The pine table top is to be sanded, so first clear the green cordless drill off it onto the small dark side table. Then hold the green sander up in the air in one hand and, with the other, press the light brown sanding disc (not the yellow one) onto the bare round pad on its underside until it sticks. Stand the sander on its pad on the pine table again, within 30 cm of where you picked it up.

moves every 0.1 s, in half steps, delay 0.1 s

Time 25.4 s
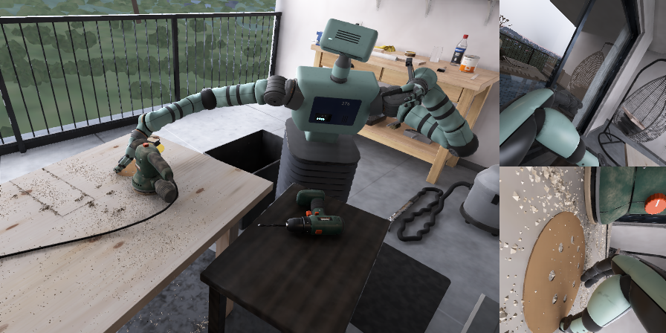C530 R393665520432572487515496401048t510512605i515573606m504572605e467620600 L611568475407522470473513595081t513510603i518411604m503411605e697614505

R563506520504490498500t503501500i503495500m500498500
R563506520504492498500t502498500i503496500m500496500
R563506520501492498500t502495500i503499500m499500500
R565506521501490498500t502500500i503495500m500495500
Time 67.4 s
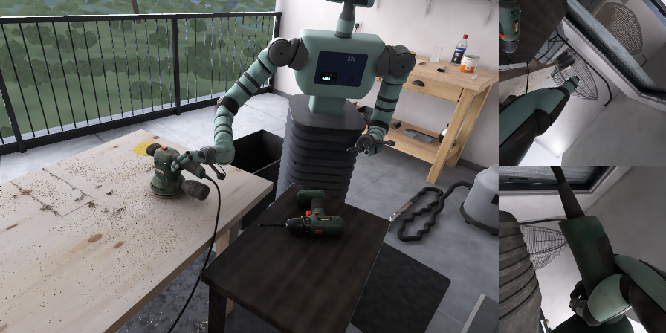C530 R450638474417541463485418444000t512531601i518539602m505535599e488620577 L603604495472411465559455567022t547413563i522382585m504374589e660640592

hold
hold
R503492502
hold
hold
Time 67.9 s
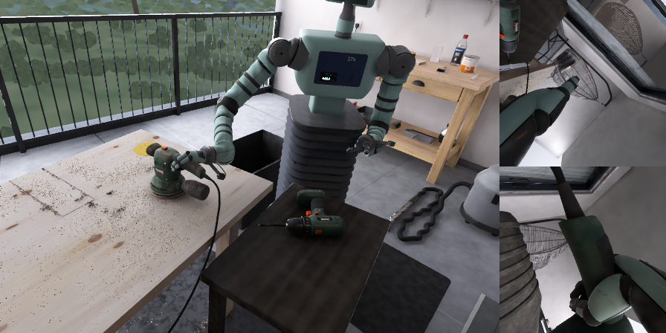C530 R450638474417541463485419444000t512531601i517539602m505535599e488620577 L603604494472411465559455567022t547413563i522382585m504374589e660640592

hold
hold
R505490503
hold
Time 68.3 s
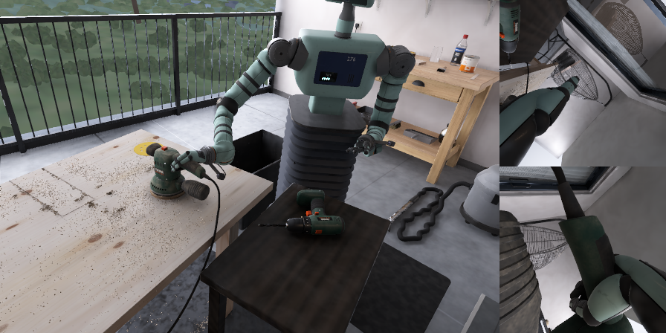C530 R450638474417541463485418444000t512531601i517538602m505535599e488620577 L603604494472411465559455567022t547413563i522382585m504374589e660640592

hold
hold
R505490503503500502500
hold
hold
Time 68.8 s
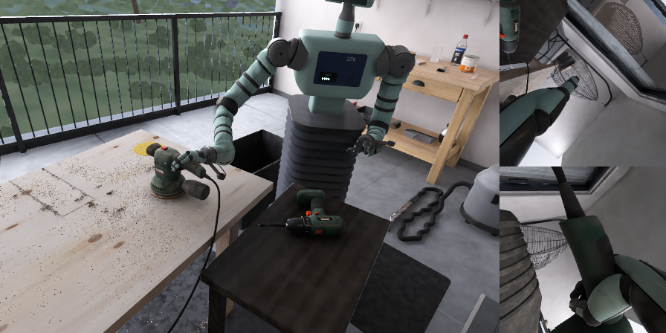C530 R450637474416540463486418445000t512531601i517538602m505535599e488620577 L603604494472411465559455567022t547413563i522382585m504374589e660640592

hold
R502494504501500498500t498520491i499488493
Rt498507497i500496498m500501500
R503494502t500499500i500501500
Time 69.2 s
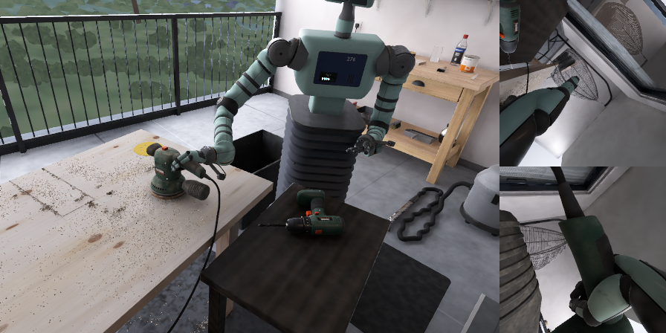C530 R450637475417540462485417446000t513530602i517538602m504535599e489620577 L603604494472411465559455567022t547413563i522382585m504374589e660640592

Rt500498500i501502501m500502501
Rt499499500i500502500m501503501
Rt499500500i500502500m501503501
Rt498495501i501510501m502511503
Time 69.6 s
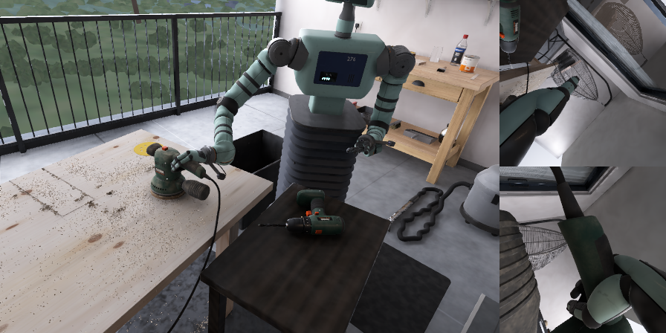C530 R450637474416540463485418445000t514526602i518541602m505537599e488620577 L603604494472411465559455567022t547413563i522382585m504374589e660640592

Rt498486502i500522502m502519504
Rt499477502i501524503m501522505
Rt500473500i500522502m498524504
Rt500484500i499513501m498515502
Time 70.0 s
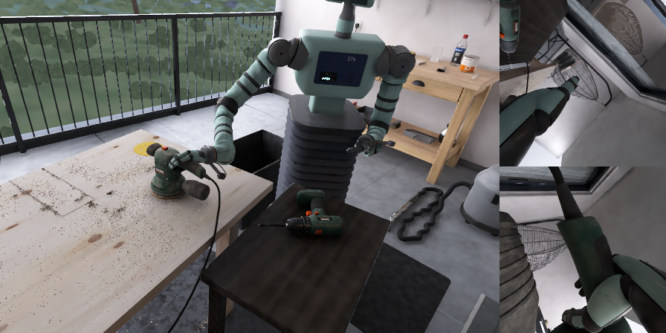C530 R450637474417541463485418444036t512511604i519562605m507557604e488620577 L603604494472411465559455567022t547413563i522382585m504374589e660640592

Rm497512500
Rt499496500i499504500m498507500
R504500505t499492499i500506500m499509500
R507500507t498492499
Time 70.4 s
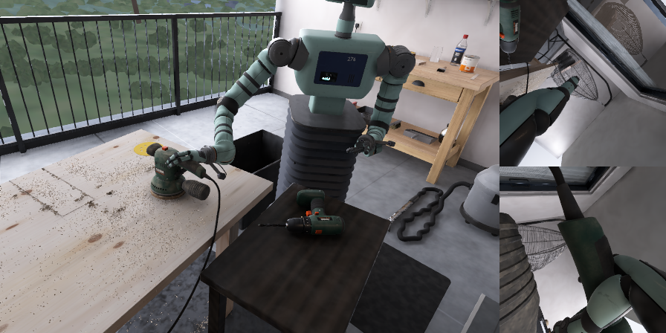C530 R450637474417541463485418444060t514500605i518572606m504572605e488620577 L603604494472411465559455567022t547413563i522382585m504374589e660640592

R519492510498502499500
R531484515t497497499
R538478518500500500500t499503501
R544474520t500507501
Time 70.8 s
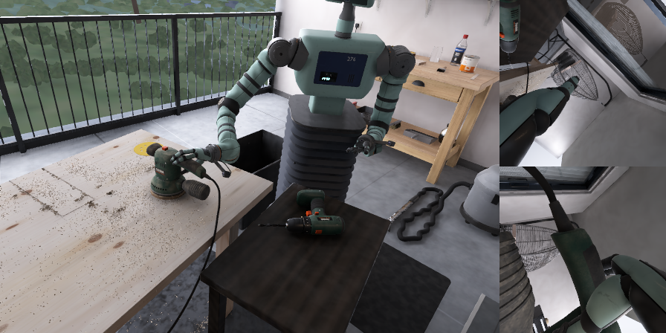C530 R456635477417541463484418445071t512493604i518577606m504577605e490622580 L603604494472411465559455567022t547413563i522382585m504374589e660640592

R546470521t501508501
R546466521
R546458521t500503500e503504514
R546446521
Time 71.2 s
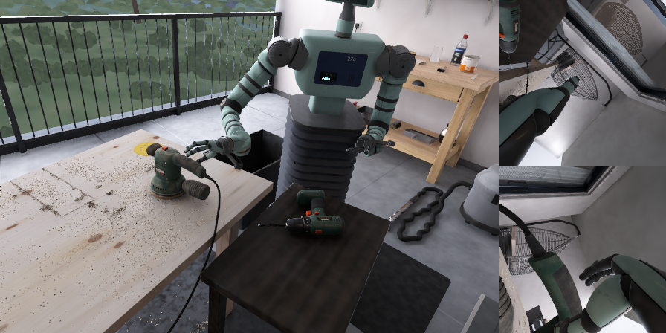C530 R465629481417542463484418444063t513501605i518577606m504577605e492624584 L603604494472411465559455567022t547413563i522382585m504374589e660640592

R549436520
R548432522
R544434520
R539442517e504502493
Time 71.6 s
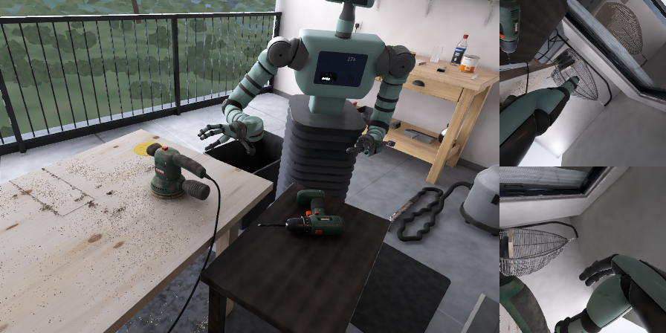C530 R477614486417542463484419444063t513502605i518577606m504577605e494626586 L603604494472411465559455567022t547413563i522382585m504374589e660640592

R527456513
R518474509
R509486504
hold
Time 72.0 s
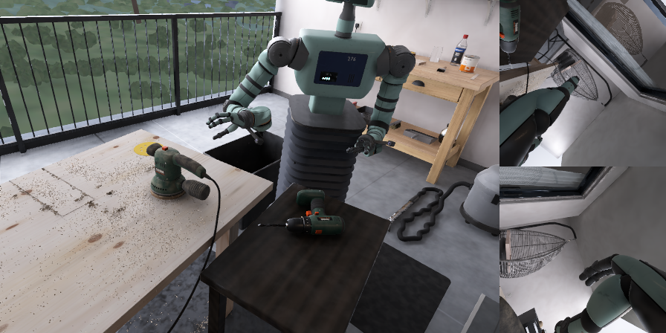C530 R481608488417541463484418445063t513502605i518577606m504577605e494626585 L603604494472411465559455567022t547413563i522382585m504374589e660640592

hold
hold
hold
hold
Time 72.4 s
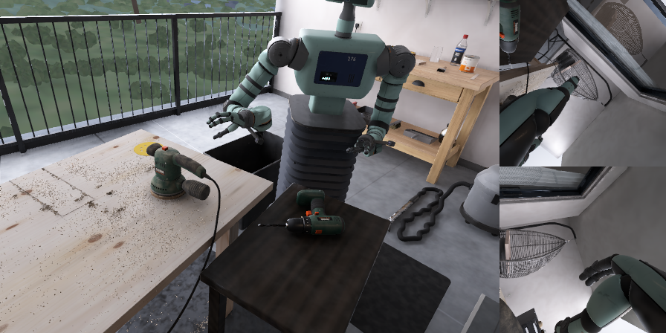C530 R481608488417541463484418445063t513502605i518577606m504577605e494626585 L603604494472411465559455567022t547413563i522382585m504374589e660640592

hold
hold
hold
hold
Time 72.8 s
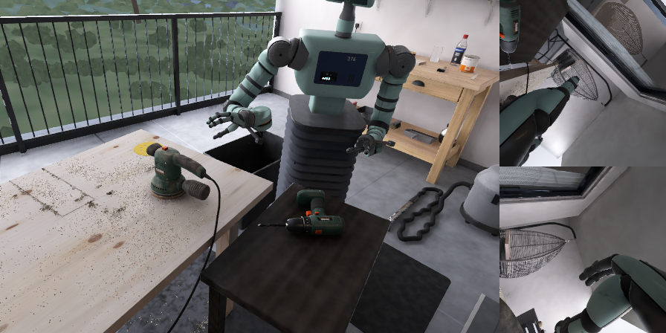C530 R481608488417541463484418445063t513502605i518577606m504577605e494626585 L603604494472411465559455567022t547413563i522382585m504374589e660640592

R502496504
done
